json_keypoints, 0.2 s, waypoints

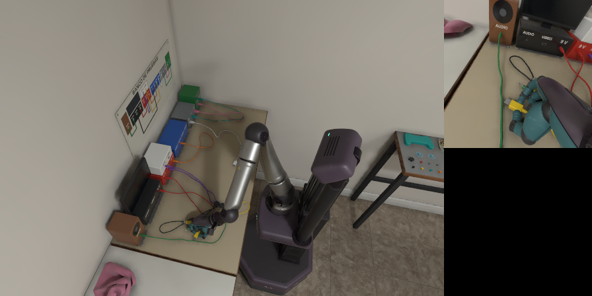R 415 256 -3, 13 36 -92, 96 -29 2, 4, tips 18 33 106, 18 59 108, 7 45 62, -10 43 56, -22 42 51. Base. Camera 191 681 1220, 15 -61 -78, -97 -23 0
{"arm": {"points": [399.8, 212.6, 107.8, 403.6, 259.2, -3.3, 426.4, 252.4, -2.9], "thumb": [17.7, 33.3, 105.8], "index": [18.1, 59.3, 108.0], "middle": [6.8, 44.9, 62.4], "ring": [-10.2, 42.7, 56.1], "little": [-21.8, 41.7, 51.2]}, "base": [0.0, 0.0, 0.000]}

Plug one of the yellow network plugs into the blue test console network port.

{"arm": {"points": [404.6, 180.3, 159.6, 416.9, 225.1, 48.4, 435.5, 215.6, 48.6], "thumb": [17.6, 34.8, 104.9], "index": [19.1, 54.7, 106.0], "middle": [6.8, 44.9, 63.9], "ring": [-10.3, 42.8, 55.9], "little": [-21.3, 41.1, 51.7]}, "base": [0.3, -0.1, -0.001]}
